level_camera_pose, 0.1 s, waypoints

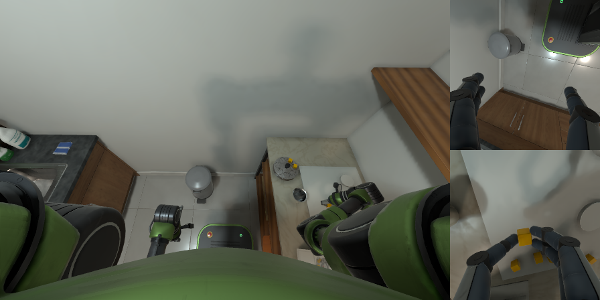R 573 914 179, 15 99 -1, 99 -15 -4, 17, tips 0 -18 145, 12 16 147, -12 17 147. L -228 868 81, -9 96 28, 4 28 -96, 126, tips 0 75 145, 12 -74 147, -12 -74 147. Base. Camera 1821, 0 87 50, 100 0 0
R643729295515599499599485496017t500500500i500500500m500500500 L443717270491596528504528404126t500500500i500500500m500500500 B500500500

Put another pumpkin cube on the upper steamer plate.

R626723319515599500599485502002t500511496i500490496m500492497
